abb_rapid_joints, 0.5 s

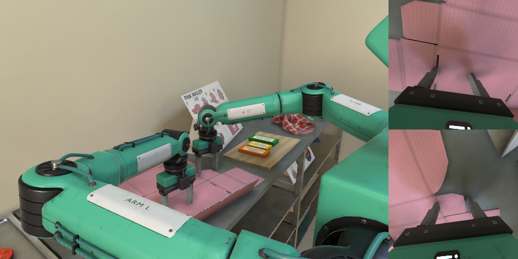R joints 99 27 -106 75 -78 79 -130, 700 -155 21, 0 5 -100, -8 -100 -5, 70. L joints 96 25 -100 94 95 -82 69, 594 66 15, 0 0 -100, 1 -100 0, 79. Torso joints 495. Base. Camera 19 463 501, 73 -60 -33, -65 -76 -4
T_ROB_R: MoveAbsJ [98.7,27.3,-105.6,75.4,-77.5,78.8,-129.6], vmax, fine, tool0;
T_ROB_R: g_MoveTo 70.0;
T_ROB_L: MoveAbsJ [96.1,24.8,-99.8,94.3,94.8,-82.4,69.3], vmax, fine, tool0;
T_ROB_L: g_MoveTo 79.2;
Set_torso [494.7];
Set_base [0.0,0.0,0.0];

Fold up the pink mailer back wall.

T_ROB_R: MoveAbsJ [97.6,27.0,-105.8,74.9,-78.1,78.0,-129.8], vmax, fine, tool0;
T_ROB_L: MoveAbsJ [95.0,24.4,-100.8,93.8,94.0,-81.8,68.8], vmax, fine, tool0;
T_ROB_L: g_MoveTo 80.0;
Set_torso [493.3];
